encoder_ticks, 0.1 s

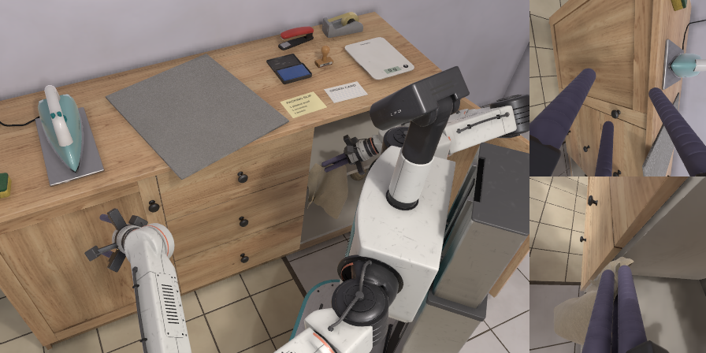R joints 86 139 49 127 -22 -25 4, 301 -479 564, 77 31 -55, 58 1 82, 9. L joints 80 62 105 117 44 61 110, 699 182 815, 72 -34 -61, 55 -26 79, 81. Torso joints 483. Camera 101 748 1855, 22 -63 -74, -94 -35 2
3024,3626,2606,3491,1796,1765,2099,9,2958,2759,3243,3375,2547,2744,3297,81,483

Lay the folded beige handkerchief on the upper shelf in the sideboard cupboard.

3024,3627,2606,3491,1797,1765,2098,6,2958,2759,3243,3375,2547,2744,3297,81,483
